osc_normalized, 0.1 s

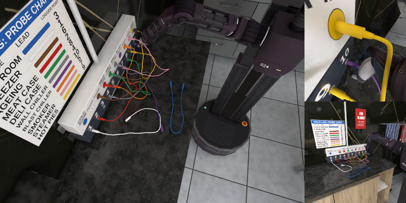R 121 -735 51, 31 -47 -83, -95 -19 -24, 1, tips 14 29 90, 15 48 91, 5 37 53, -9 36 47, -18 35 43. Base. Camera 872 -222 903, -43 -25 -87, -46 89 -3

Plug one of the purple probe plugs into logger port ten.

[0.006, -0.012, -0.001, -0.001, -0.007, -0.022, 1.00, 0.000, 0.000, 0.000, 0.000, 0.000, 0.000, 0.000, 0.000, 0.000, 0.000, 0.000, 0.000, 0.000, 0.000, 0.000, 0.000, 0.000, 0.000]
